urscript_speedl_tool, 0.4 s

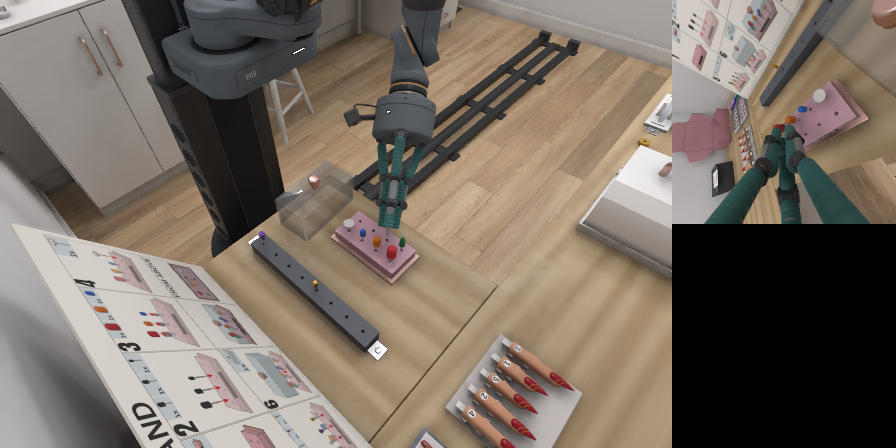R 67 501 410, -17 61 -78, -78 40 48, 7. Base. Camera 577, -3 78 63, 100 4 0

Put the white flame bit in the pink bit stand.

speedl(in_tool([-0.002, 0.002, 0.003, 0.00, 0.00, 0.00]), a=5)
rq_move(255)
set_base([0.000, 0.000, 0.000])
